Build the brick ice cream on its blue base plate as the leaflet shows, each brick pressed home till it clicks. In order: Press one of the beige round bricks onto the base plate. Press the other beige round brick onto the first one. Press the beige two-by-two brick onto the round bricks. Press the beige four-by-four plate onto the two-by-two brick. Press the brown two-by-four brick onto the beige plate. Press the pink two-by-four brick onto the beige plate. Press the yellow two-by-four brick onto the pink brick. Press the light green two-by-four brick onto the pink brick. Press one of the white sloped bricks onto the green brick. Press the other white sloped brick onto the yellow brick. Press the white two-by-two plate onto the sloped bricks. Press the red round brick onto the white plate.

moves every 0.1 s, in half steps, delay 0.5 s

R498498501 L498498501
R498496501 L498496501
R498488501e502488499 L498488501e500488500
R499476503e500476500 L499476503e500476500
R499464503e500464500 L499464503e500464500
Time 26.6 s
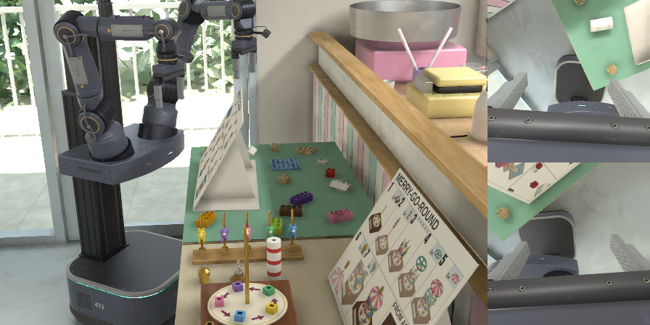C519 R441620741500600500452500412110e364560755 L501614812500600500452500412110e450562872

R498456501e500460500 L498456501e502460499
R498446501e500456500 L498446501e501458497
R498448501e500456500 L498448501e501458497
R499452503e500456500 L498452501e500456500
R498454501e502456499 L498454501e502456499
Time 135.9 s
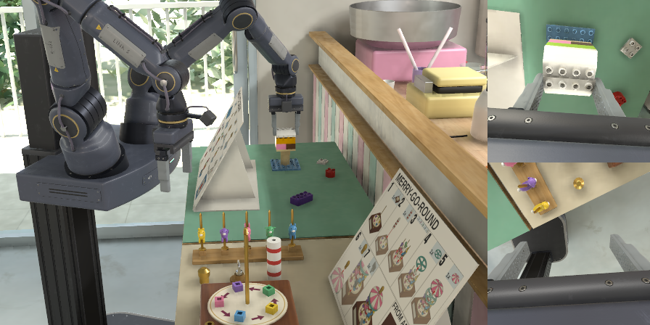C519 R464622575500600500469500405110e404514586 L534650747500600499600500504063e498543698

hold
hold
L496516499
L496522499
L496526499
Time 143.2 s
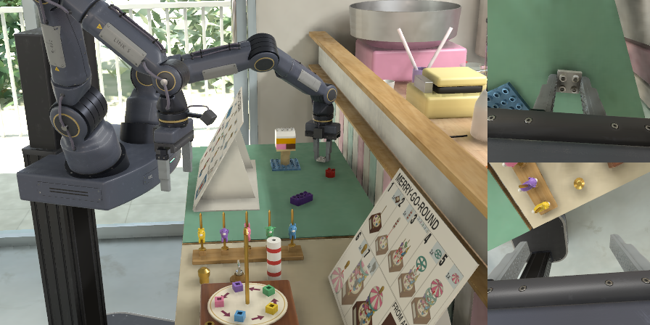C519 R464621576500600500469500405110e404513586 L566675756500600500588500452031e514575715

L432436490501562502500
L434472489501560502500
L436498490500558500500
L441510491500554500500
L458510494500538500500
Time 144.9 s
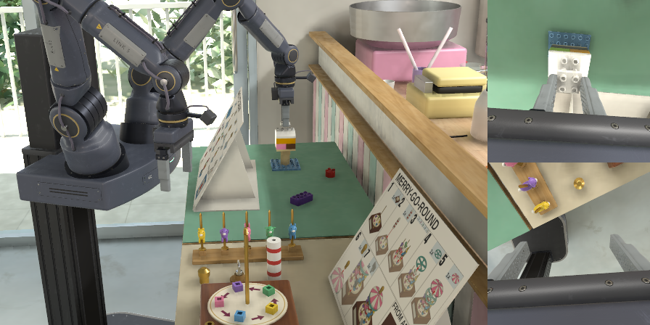C519 R464621576500600500470500405110e404513586 L534643751500600500504500400031e489530715

L498512499
L496516499501500502500
L496518499
L494516500
hold
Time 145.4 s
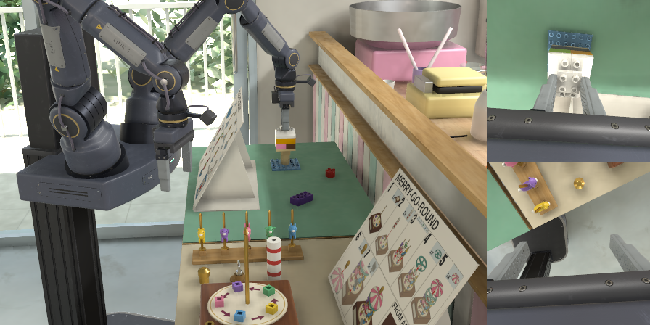C519 R464621576500600500470500405110e404513586 L534646751499600499504499400031e491533714

hold
L496508499
L498502501500500500510
L498500501
hold
hold
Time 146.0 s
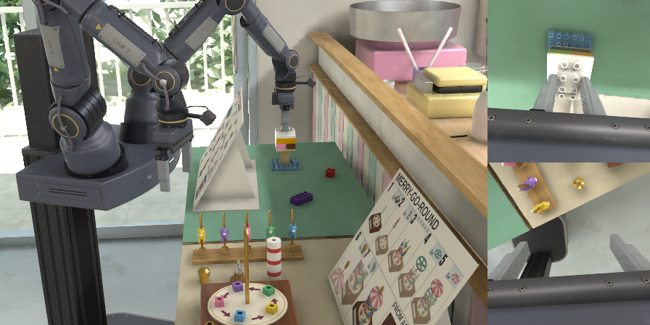C519 R463622575500600500470500405110e404513586 L534647751499600500504500400031e492533714

L498498501
hold
hold
L500484500499500498500
L504472499
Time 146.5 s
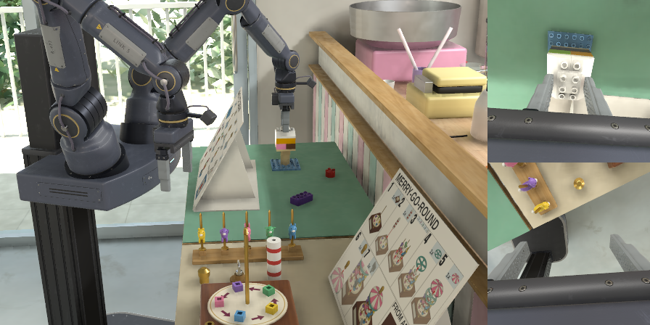C519 R464621576500600500470500405110e404514586 L534647751499600501504501400041e492533714

L520472492499502498500
L543484483500504500515
L564498476500504500500
L574512469500506500500e540544479
L576534462500506500500e547558477
L572556455499506498500e550568478
L567574446499506498500
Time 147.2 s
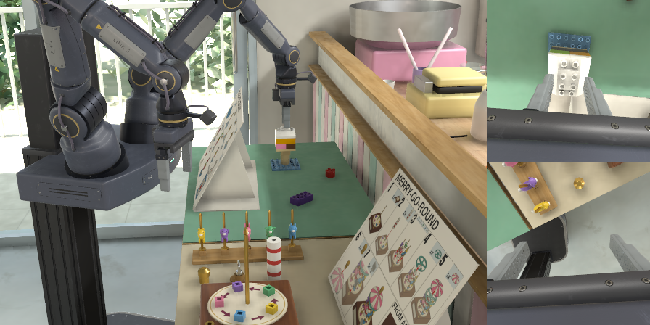C519 R463621576500600500470500405110e403513586 L536643750500600500504500400041e490531714

L561578439499506498500
L553578435500504500500
L545572436499504498500
L531552451499504498500
L516528472
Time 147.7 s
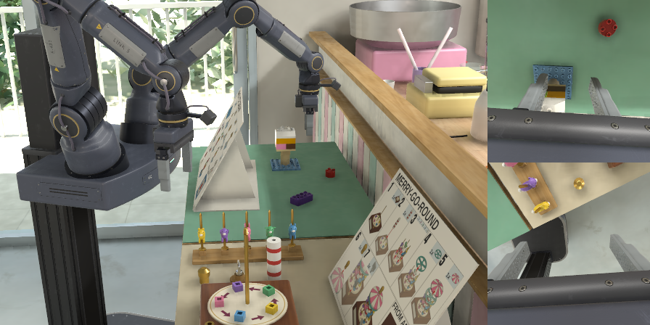C519 R464621575500600500469500405110e404513586 L554649741500600500499500400056e500544709

L507510489
hold
hold
hold
hold
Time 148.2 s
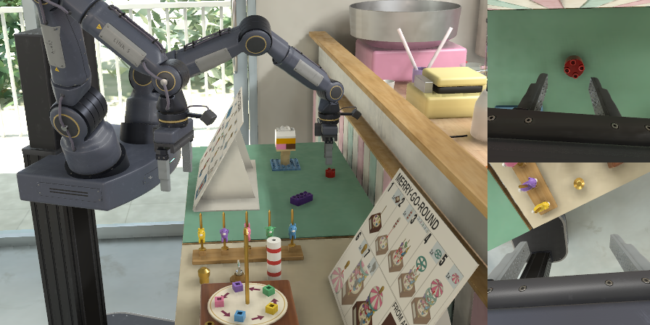C519 R464621575500600500470500405110e403513587 L568668726500600500495500400056e509562703

L498508501
L498520501
L498530501
L498532501500500500460
L498526501500500500460
L499516502500500500460
